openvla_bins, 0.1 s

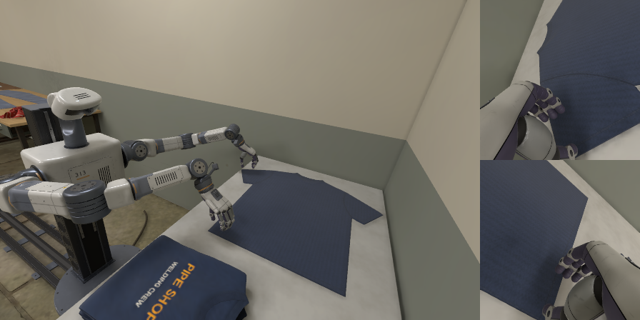R -74 230 822, -8 90 43, 88 26 -39, 48, tips 15 15 124, 21 78 125, 4 78 125, -12 79 122, -28 81 109. L 46 33 1267, -9 90 42, -99 -5 -10, 48, tips 15 -16 125, 21 -79 126, 4 -78 126, -12 -79 122, -27 -81 109. Base. Camera 615, 8 -90 -42

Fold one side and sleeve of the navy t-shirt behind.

128 129 129 128 128 128 129 128 128 128 128 128 128 128 128 128 128 128 128 128 128 128 128 130 129 128 128 128 126 128 128 128 128 128 128 128 128 128 128 128 128 128 128 128 128 128 128
